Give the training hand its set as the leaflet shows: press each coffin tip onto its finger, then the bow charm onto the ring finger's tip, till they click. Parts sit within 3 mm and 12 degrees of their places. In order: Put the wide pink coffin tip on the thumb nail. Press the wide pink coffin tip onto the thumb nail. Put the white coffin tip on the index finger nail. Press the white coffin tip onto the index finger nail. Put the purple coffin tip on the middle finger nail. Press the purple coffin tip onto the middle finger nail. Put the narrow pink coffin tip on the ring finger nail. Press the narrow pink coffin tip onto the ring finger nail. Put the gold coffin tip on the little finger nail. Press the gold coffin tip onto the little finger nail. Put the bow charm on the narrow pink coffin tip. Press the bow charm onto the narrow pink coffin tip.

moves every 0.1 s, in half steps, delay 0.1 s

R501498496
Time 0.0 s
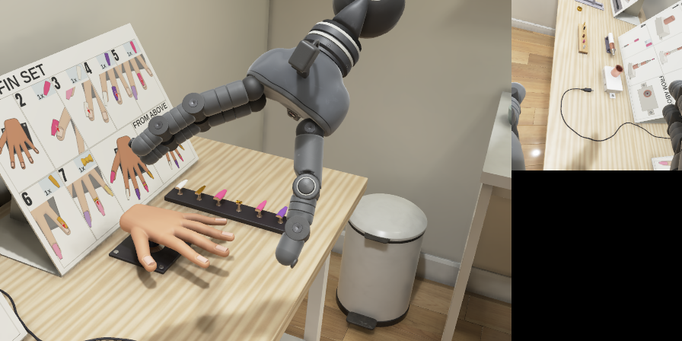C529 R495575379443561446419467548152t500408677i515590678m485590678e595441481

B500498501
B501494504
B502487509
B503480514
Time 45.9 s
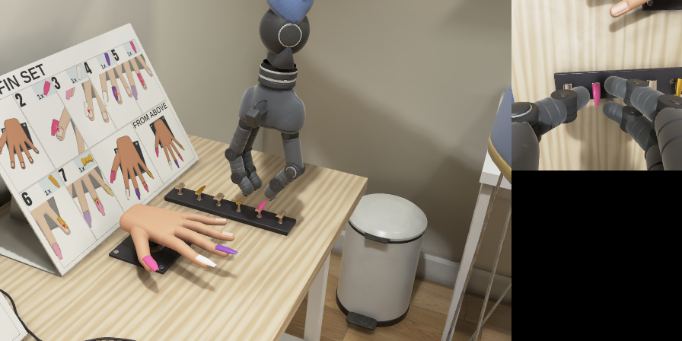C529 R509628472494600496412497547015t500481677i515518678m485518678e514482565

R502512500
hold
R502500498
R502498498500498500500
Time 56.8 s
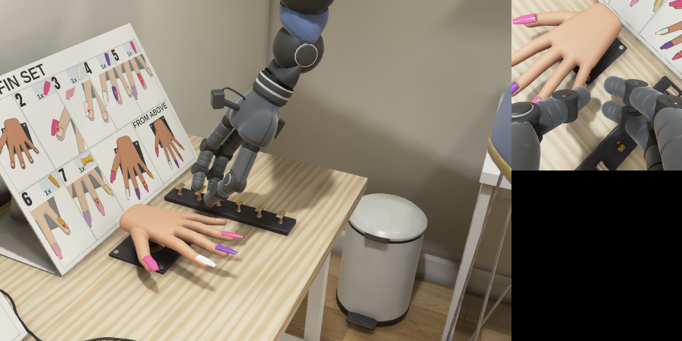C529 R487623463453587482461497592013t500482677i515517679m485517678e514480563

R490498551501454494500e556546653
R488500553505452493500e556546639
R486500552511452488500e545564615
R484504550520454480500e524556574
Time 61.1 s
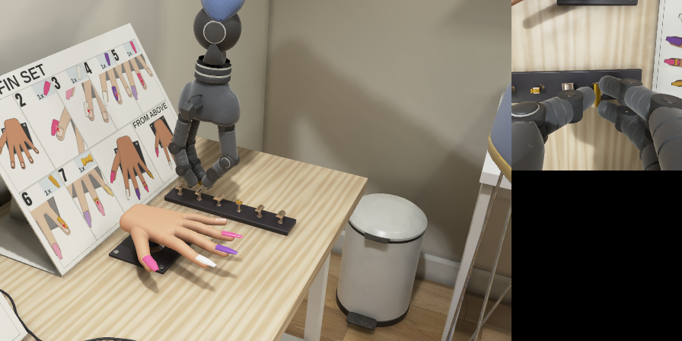C529 R483629483488598486414496550002t500487677i515512679m485512678e522491588

R518476473460526529500e553582614
R519478467464534528500e535590584
R521484457475540522500e497566526
R522490447485546513500
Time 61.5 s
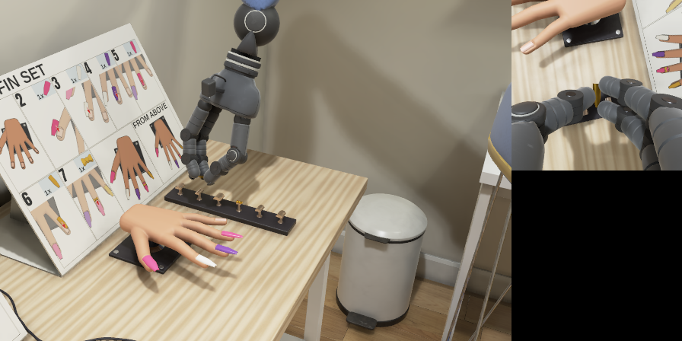C529 R485624477465588468427496568002t500487677i515512679m485512678e528504602

R523496443492548509500
R523496445497548504500e424488377
R522496447502548498500e419502362
R520498449503548493500e426504355
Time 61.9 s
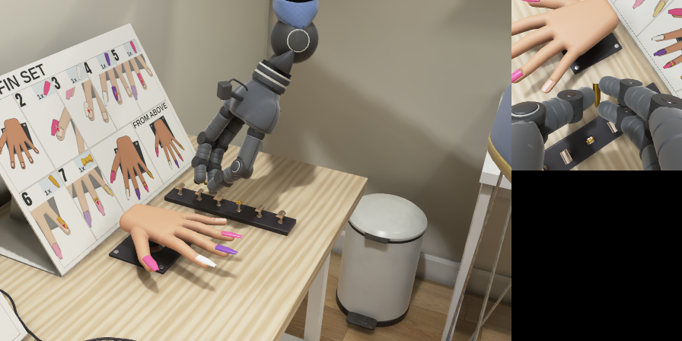C529 R489623467451585478455497589002t500487677i515512678m485512678e512502578

R516496448508548481500e442480358
R513496452510544467500e468448370
R510492459510538457500e490440406
R506494469509530453500e495472450
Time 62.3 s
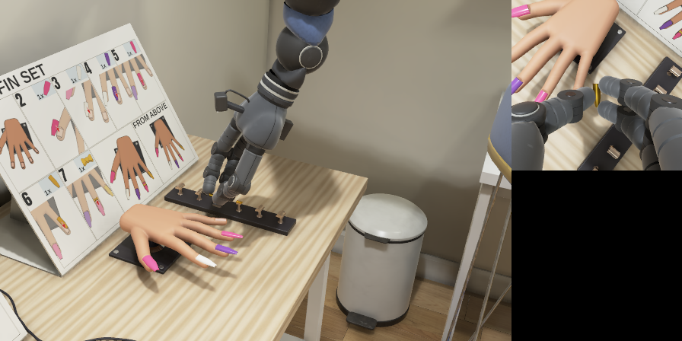C529 R493623457463593497486498599002t500487677i515511678m485512678e505493552

R504498478504522456500e493508484
R501502484501516462500e491522496
R500508488500512467500
R502512490500508478500
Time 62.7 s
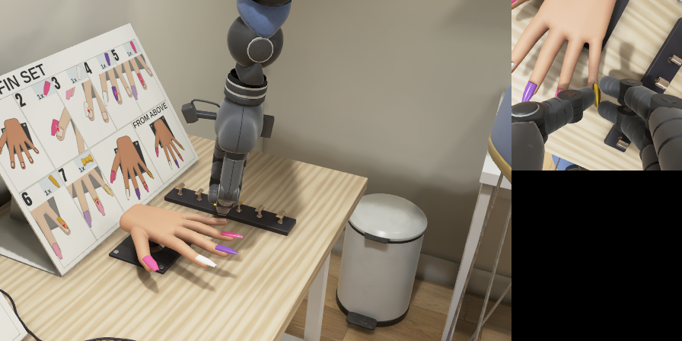C529 R494624453491600503500497600002t500487677i515511678m485512678e503496549

R503510493500504488500
R503506496
R502502498
hold
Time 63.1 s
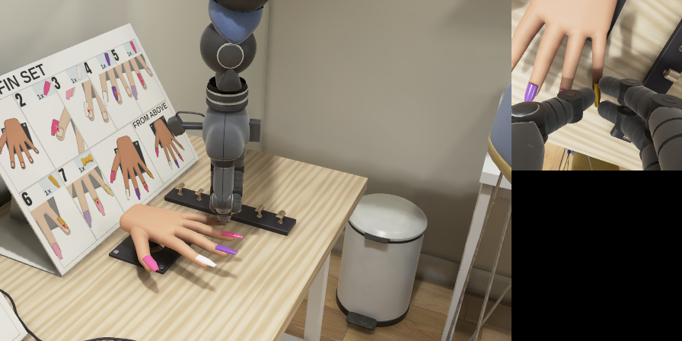C529 R494626452500600504502496600002t500487677i515511678m485512678e502498549

hold
R502506498500502498500
R502512498500506498500
R502512498
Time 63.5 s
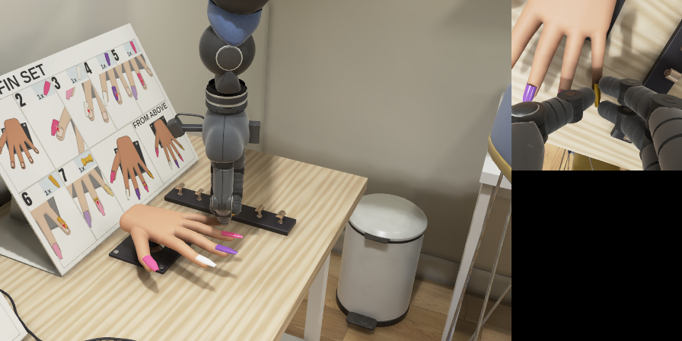C529 R494628452501600504504496600002t500487677i515511678m485512678e502500549

R500508498
R502504498
hold
R502500498
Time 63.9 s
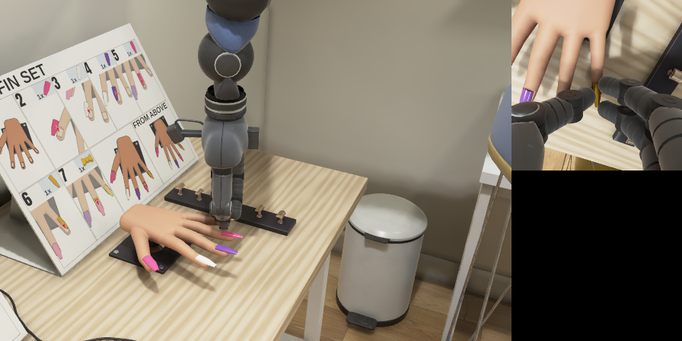C529 R494629453501600504505496600002t500487677i515511678m485512678e501501548

hold
hold
Ri500499500m500498499
Rt500501500m500499500
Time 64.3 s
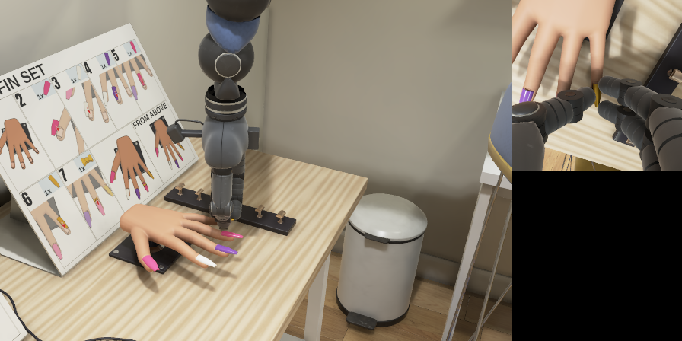C529 R494629452501600504505496600002t500487677i515511678m485512678e501501548

Rt500499500i500501500m500501500
Rt500498500i500502500m500503500
Rt500496500i500504500m500504500
Rt500496500i500505500m500504500
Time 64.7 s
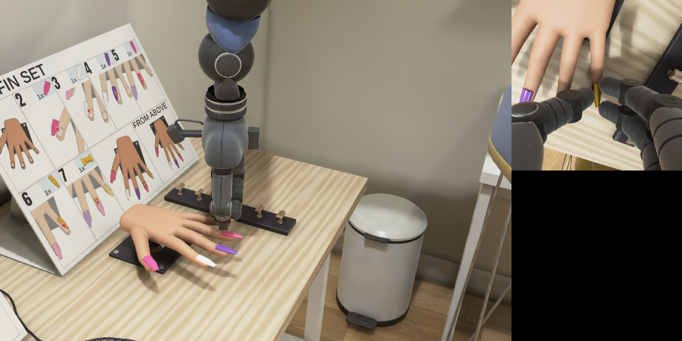C529 R494629452501600504505496600006t500485677i515513678m485514678e501501548

Rt500496500
Rt500498500
R502496498
R502492498501500506500
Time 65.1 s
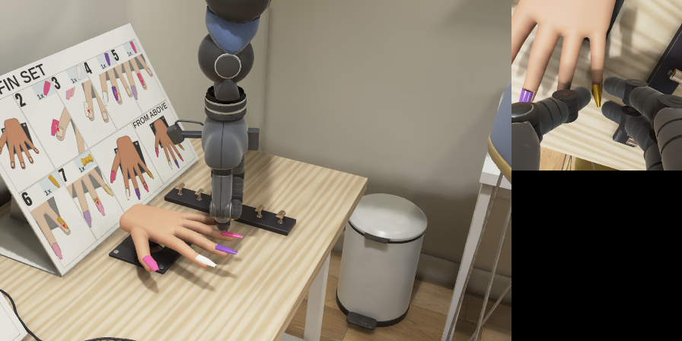C529 R494629452501600504505496600013t500482677i515517678m485517678e501501548

R503486496499500514500
R503480494499500524500
R501478494500500533500
R498480489499498535500e505470474
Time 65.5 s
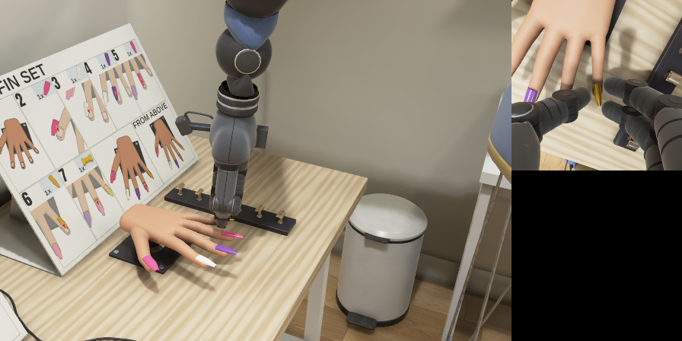C529 R494626452485599503506498600013t500482677i515517678m485517678e502497547

R494484489499498535500
R490488488501500537500
R490494488499500535500e501470441
R494498489501500527500e503464442
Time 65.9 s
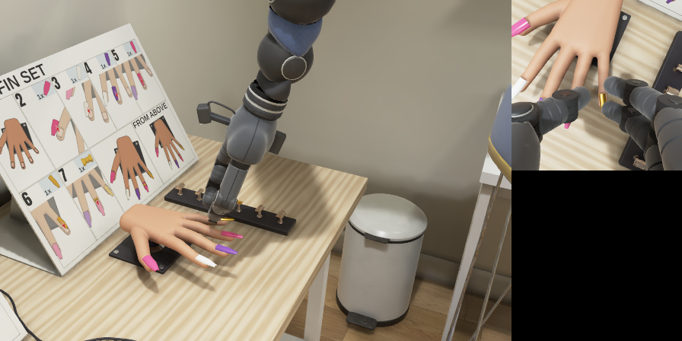C529 R491624450461592503505499600013t500482677i515517678m485517678e503490537

R499500494500500518500e505470454
hold
hold
hold
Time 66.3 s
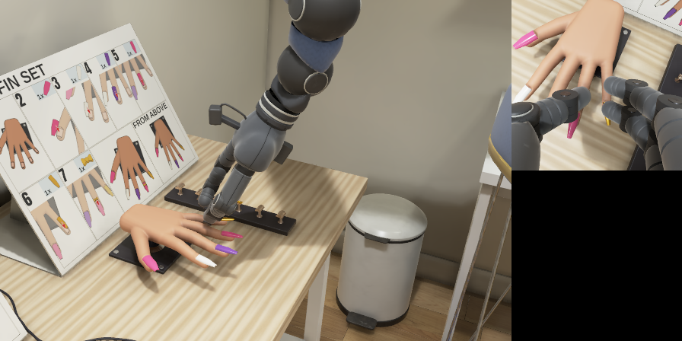C529 R490624449453588503505500600013t500482677i515517678m485517678e504486531

R502502498
R503506496
R503510496
R503514496
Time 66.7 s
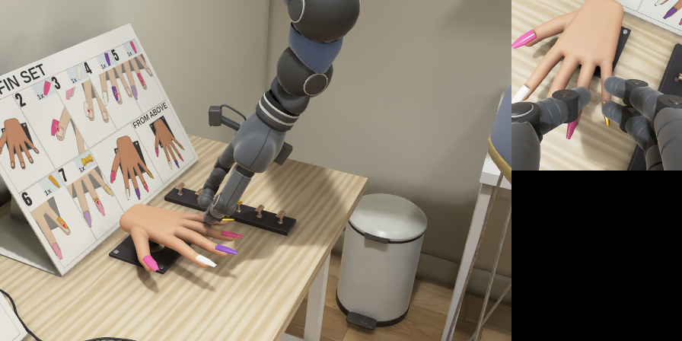C529 R490625449453588503505499600013t500482677i515517678m485517678e503486530

R503514496
R503514496m500499501
hold
R502514498
hold
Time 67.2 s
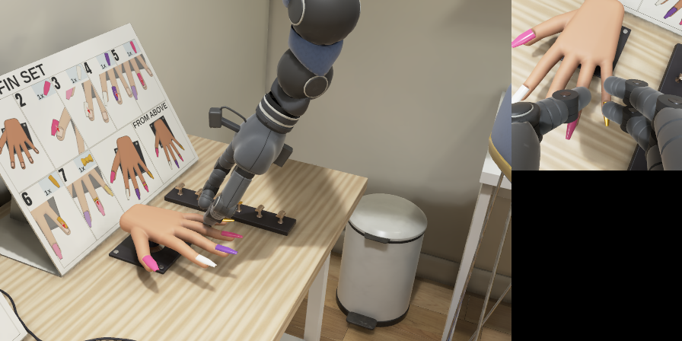C529 R490625449453588503505499600013t500482677i515517678m485517677e503487530

Rm500499502
R502512498
R504500501500506502500
R505488505500516502500m500499502e506482479
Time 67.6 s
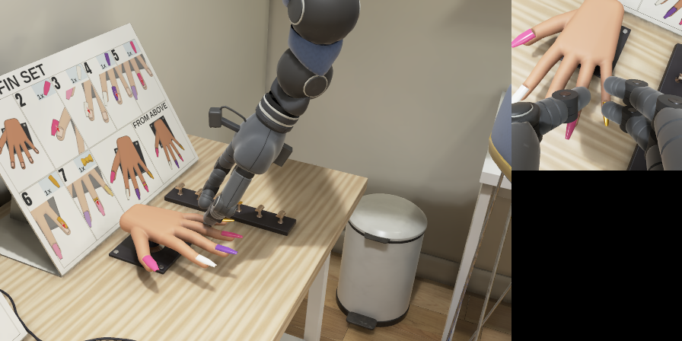C529 R490625450453588504506499600012t500482677i515517678m485516678e503486529

R510488512502530502500e517452444
R514492523501546504500e516452428
R514496531497558504500m500500499e511470441
R513500537494566501500e515466452
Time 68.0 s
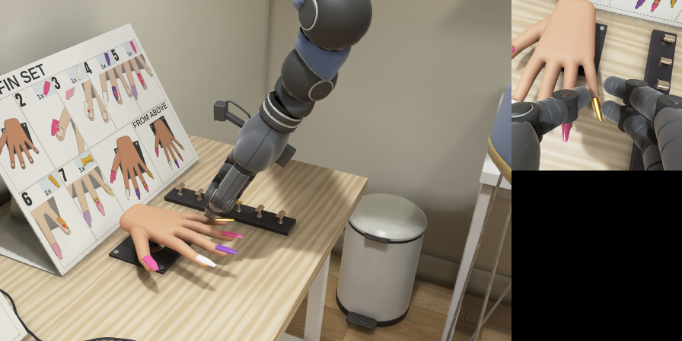C529 R492624455455587517536500593012t500482677i515517678m485516679e506478517

R510500541490568500500m500501499e515472476
R513498539488566500500e504494509
R512498541486566499500e495510538
R512498541486564499500
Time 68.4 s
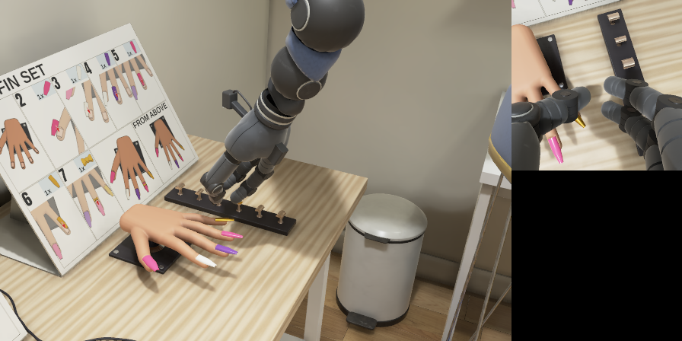C529 R495624464466590529576508565013t500482677i515517678m485517678e508474517

R511500539491564494500
R511504537496562487500e492522539
R508508530504556478500e498506510
R506510524508546469500e498504491
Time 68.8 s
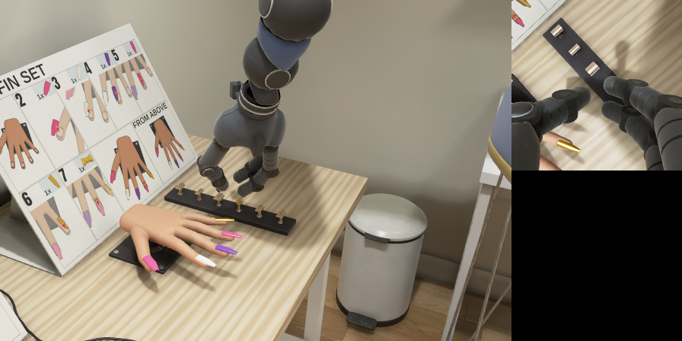C529 R497626472489593536597502525013t500482677i515517678m485517678e507477524

R501512516509534465500e489522492
R499516514508524469500
R500520510505518474500
R503520507504512480500
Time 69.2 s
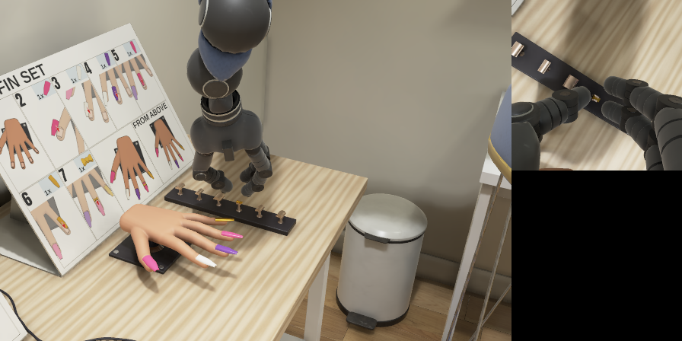C529 R498629476517590540598480504013t500482677i515517678m485517678e505482523

R504514503502506488500
R502508498
hold
hold
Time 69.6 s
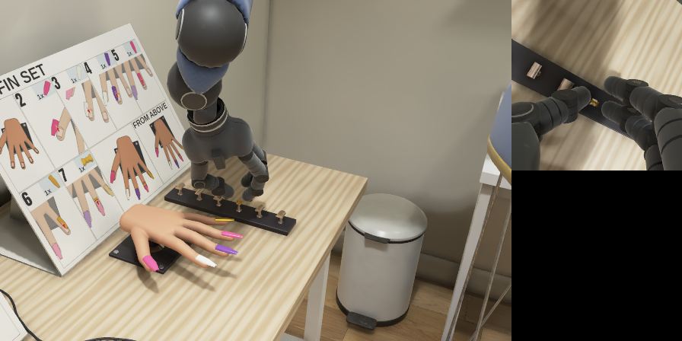C529 R498632476523588541597474501013t500482677i515517678m485517678e503485523

hold
R502506498
R502514498
R505516497
R507512497
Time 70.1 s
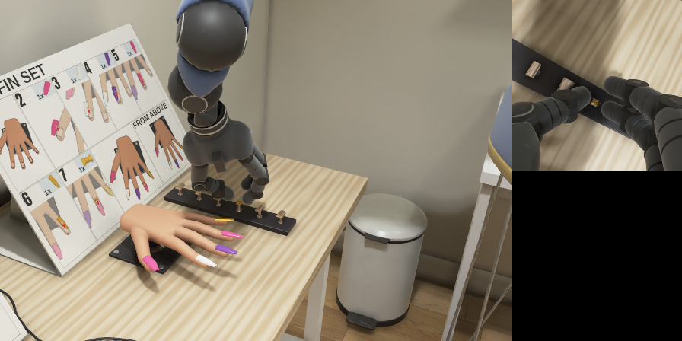C529 R498634476523588541597474501013t500482677i515517678m485517678e502487522

R504506499
R502502498
hold
R502498498
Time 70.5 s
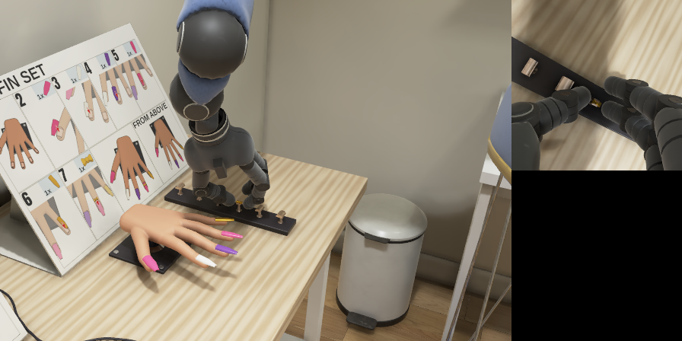C529 R499636476523588541597474501013t500482677i515517678m485517678e502488522

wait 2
Rt500505500i500495500m500495500
hold
Rt500506500i500495500m500495500
Rt500506500i500494500m500495500
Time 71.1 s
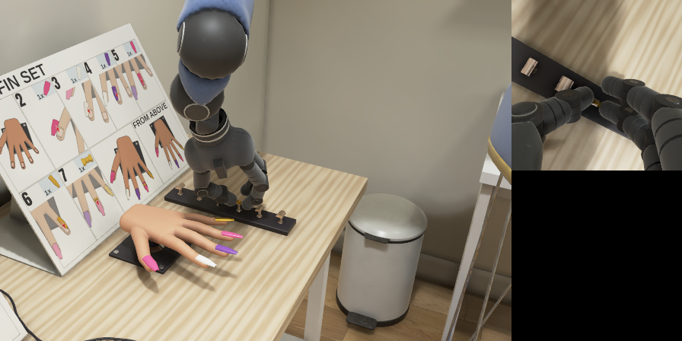C529 R499636476523588541597474501005t500486677i515513678m485513679e502488522

Rt500500499i500495500m500499500
Rt500502499i500499500m500498499
Rt500503498i500500499m500496498
Rt500504499
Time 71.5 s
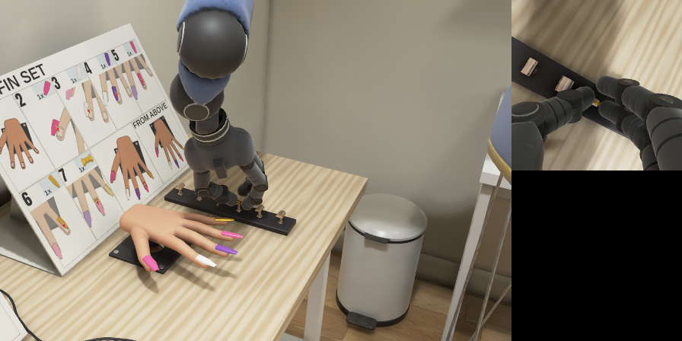C529 R499636476523588541597474501002t500487677i515509678m485513679e502488522

Rt500504499
hold
hold
R503482496501498504500
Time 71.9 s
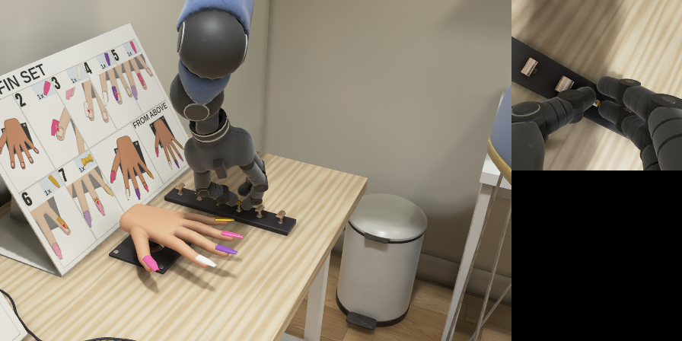C529 R499636476523588541597474501001t500488677i515509677m485513679e502488522

R503466493500494510500
R505456487496484520500e520452500
R506456481493474525500e525444497
R504456470492462529500
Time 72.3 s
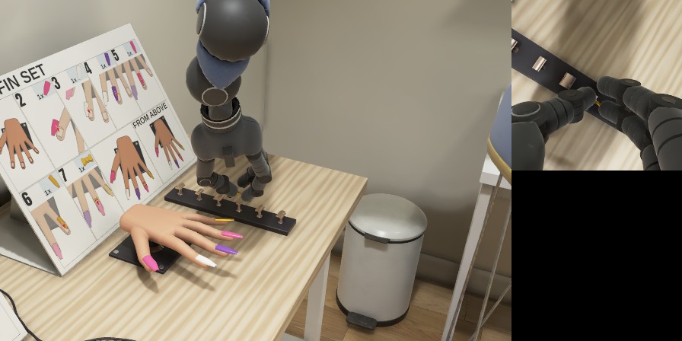C529 R499628474507591540598487513001t500488677i515509677m485513679e506479522

R504460460492450529500
R501470451499438518500
R500480447507430505500e517470434
R496490446517430497500e514480419
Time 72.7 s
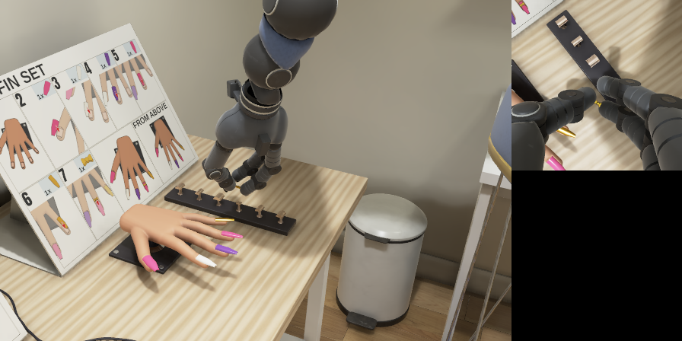C529 R498622464478591535584499553001t500488677i515509677m485513679e511469512

R498496447522432494500e513488415
R498498449522432494500e513492421
R497496451520432494500e515490434
R499496451518430493500e514492448
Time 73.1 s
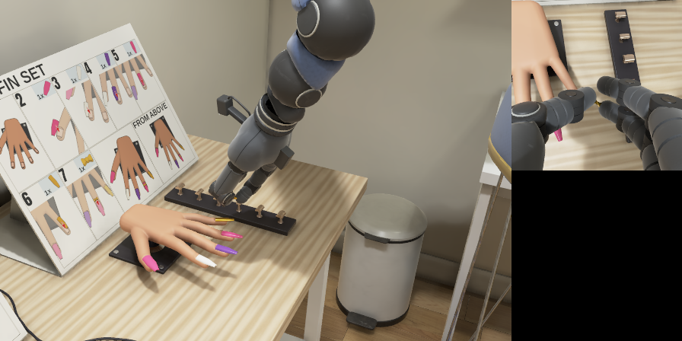C529 R496621454465587535548485587001t500488677i515509677m485513679e515466495

R499498451515432495500e511492465
R497498453512438492500e506494489
R495500460506448491500e500498510
R498506471504460491500
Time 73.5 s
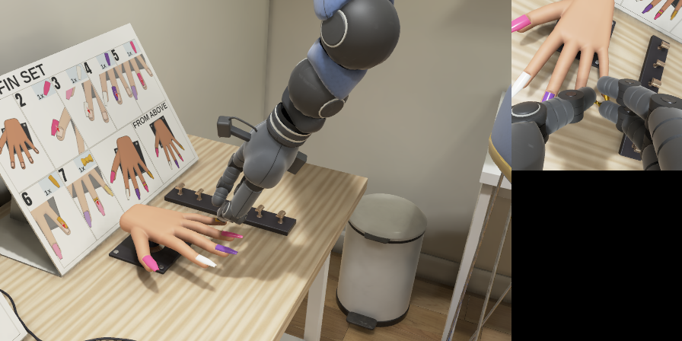C529 R495622444457587525505475597001t500488677i515509677m485513679e517464491

R500514480502472492500
R501514486499486496500
R501508494498494498500
R502502498
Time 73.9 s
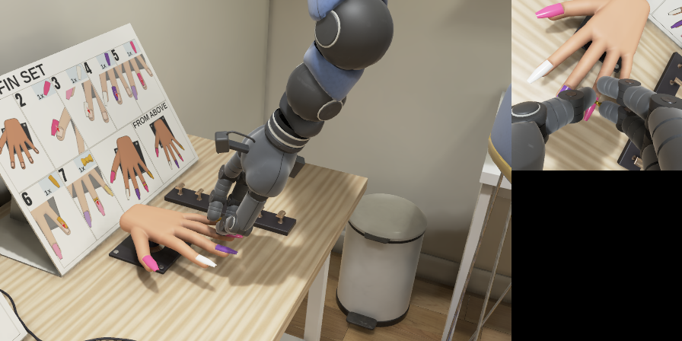C529 R495625441457588519490474596001t500488677i515509677m485513679e515466492

hold
hold
R502506498
R502514498500502500500
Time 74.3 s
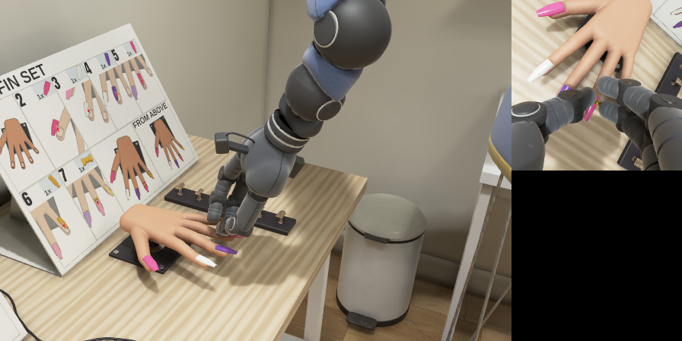C529 R495625441457588519490475596001t500488677i515509677m485513679e515467493

R502514498
R502508498
R502504498
hold
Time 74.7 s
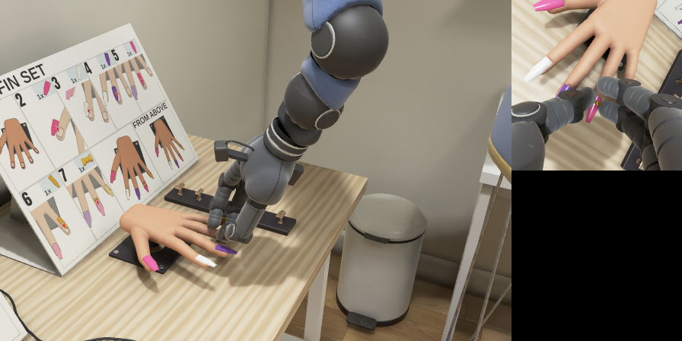C529 R495628441458588519491475596001t500488677i515509677m485513679e513469492

hold
hold
Rt500501500m500498499
Rt500499500m500499500
Rt500498500i500502500m500502500
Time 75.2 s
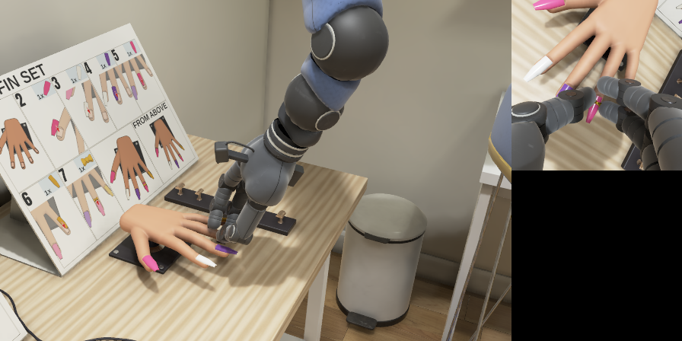C529 R495628441458588519491475596002t500487677i515509677m485514679e513469492

Rt500497500i500503500m500503500
Rt500496500i500505500m500504500
Rm500504500
Ri500504500m500501499
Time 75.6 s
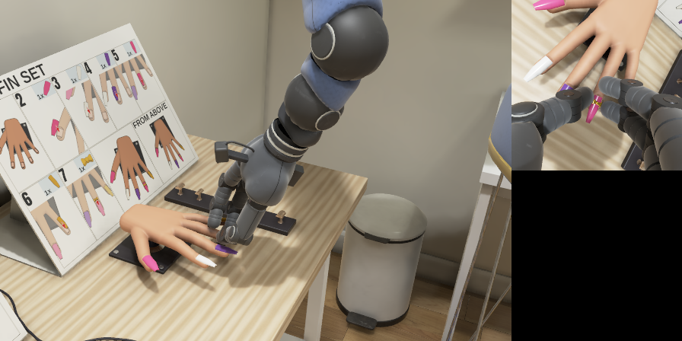C529 R495628441458588519491475596009t500484677i515513677m485517679e513469492

Rt500498500
R502494498498500502500t500498500m500499500
R502488498495500503500
R502482498489500504500
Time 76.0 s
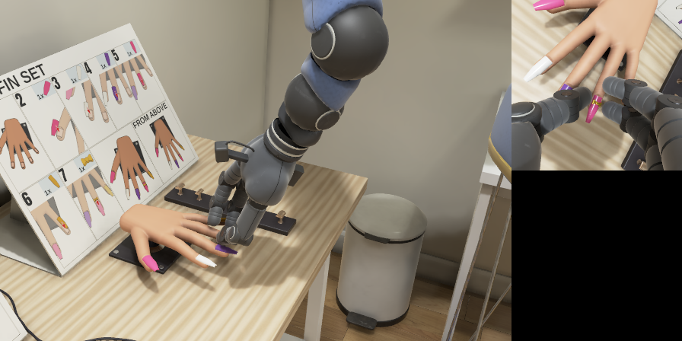C529 R495627441457588518491476597012t500482677i515516677m485517678e514468493

R502478498483498505500
R502478498479498504500i500501501
R501480496479498504500
R500486492478500506500
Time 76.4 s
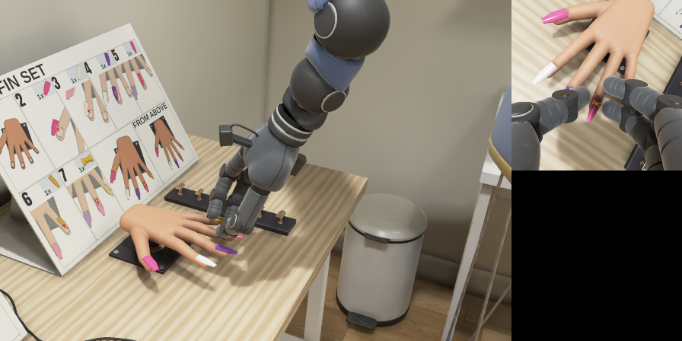C529 R495623441454589507491488599013t500482677i515516678m485517679e513466505

R500490490478500506500e494506552
R502496492483500505500
R501500494487500504500
hold
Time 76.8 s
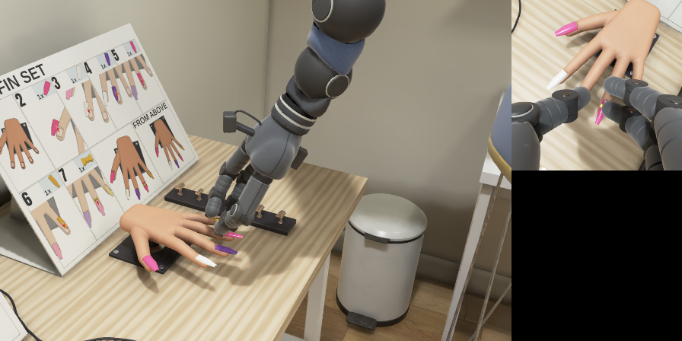C529 R494622439451587495491501600013t500482677i515517678m485517679e512467513

hold
R500498498498500500500
hold
hold
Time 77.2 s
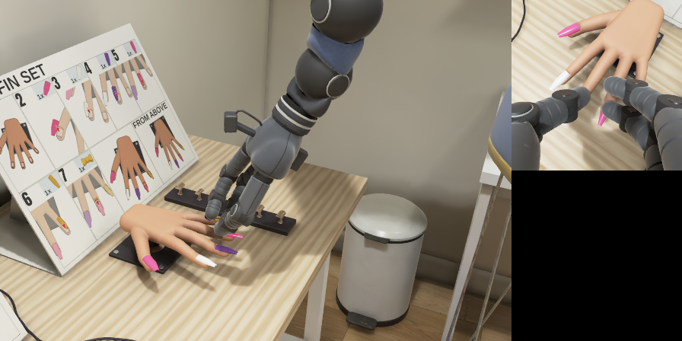C529 R494623439451587493491503600013t500482677i515517678m485517679e512468515

hold
R503500496
R503502496
R502504498
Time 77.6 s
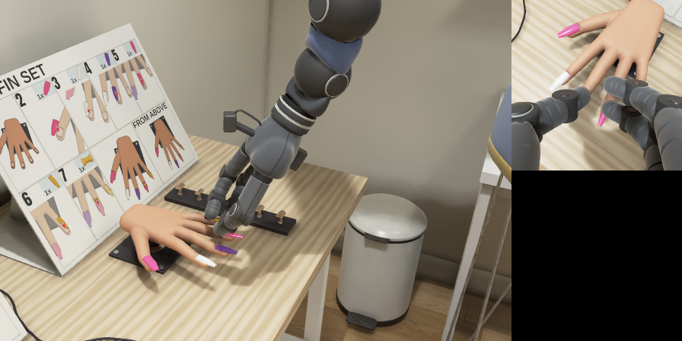C529 R494623439451587492491504600013t500482677i515517678m485517679e512468514

R502506498m500499500
R502508498
R500508498
R500508498m500501500
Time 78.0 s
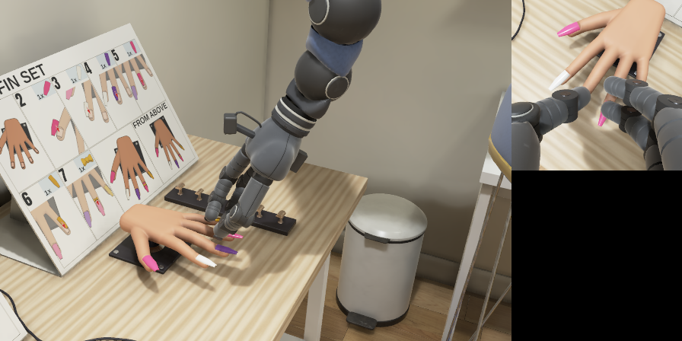C529 R494624439451587493491503600012t500482677i515517678m485516678e511469514

hold
R503506496
R503506496
Rm500502502
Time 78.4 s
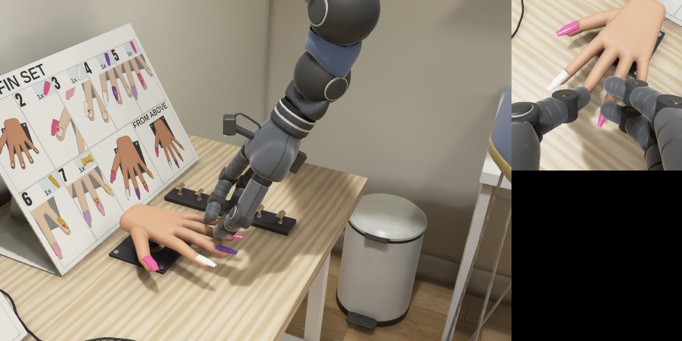C529 R494624439451587493491503600012t500482677i515517678m485516677e511469514

hold
R503500496t500492500i500508500m500512503
R505488495500502502500t500483500i500517500m500522502
R510472490499506504500t500483500i500518500m500525502
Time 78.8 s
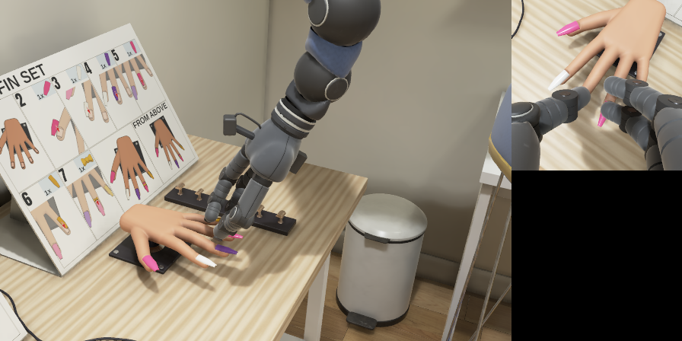C529 R494623438451587493491503600019t500478677i515520678m485519678e511468513

R520454481501512504500m500519500
R530442473503520507500m500505499e536448432
R540438463503526507500m500497499e550444402
R545440458505528507500
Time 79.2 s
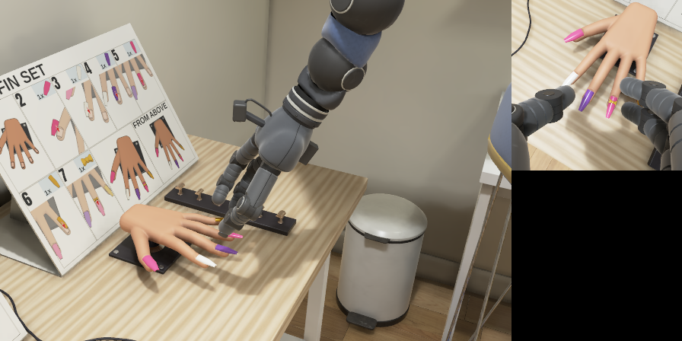C529 R499614435447585499502503600052t500464677i515536678m485540678e519458500

R547448458505528507500
R546460464505524505500
R540472471503518505500
R532484480502510502500
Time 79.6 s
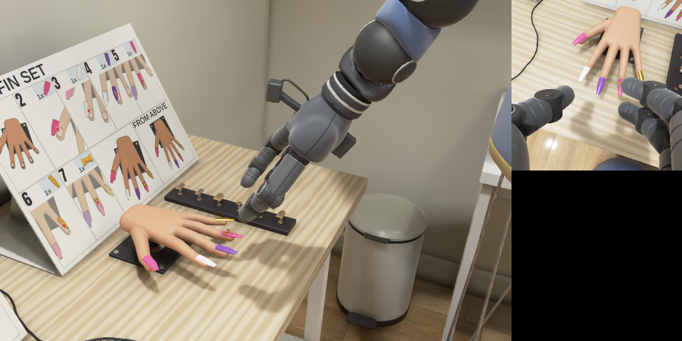C529 R508604427445583511520500598050t500463677i515536678m485536678e529451482

R523492486502504500500
R514496492
hold
R502498498
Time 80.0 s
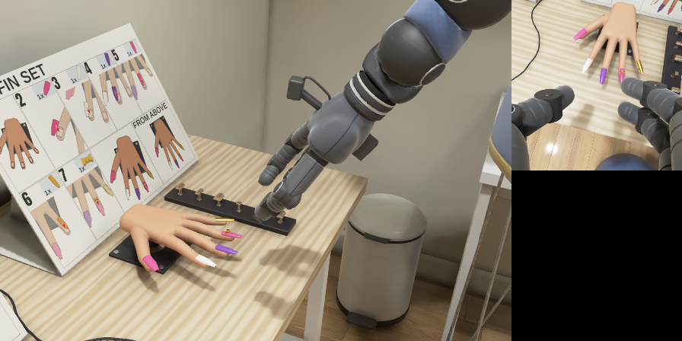C529 R512603425444582513523500597050t500463677i515536678m485536678e531450478

hold
hold
hold
hold
